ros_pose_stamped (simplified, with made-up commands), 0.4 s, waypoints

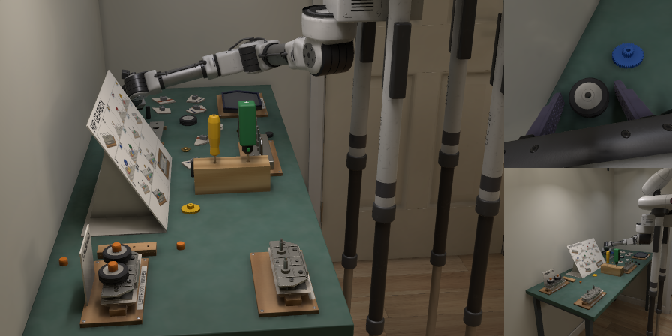R 833 -468 18, 38 -68 -63, -87 -49 0, 74. Base. Camera 551 1685 781, -6 -91 -41, -100 8 -1
pose: {position: {x: 0.8328, y: -0.4684, z: 0.0182}, orientation: {x: 0.778, y: -0.456, z: 0.373, w: 0.217}}
gripper: {position: 0.0739}
base: {forward: 0.0000, left: 0.0000, turn_left: 0.000}

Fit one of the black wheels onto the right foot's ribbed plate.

pose: {position: {x: 0.8328, y: -0.4683, z: 0.0183}, orientation: {x: 0.778, y: -0.456, z: 0.373, w: 0.217}}
gripper: {position: 0.0447}
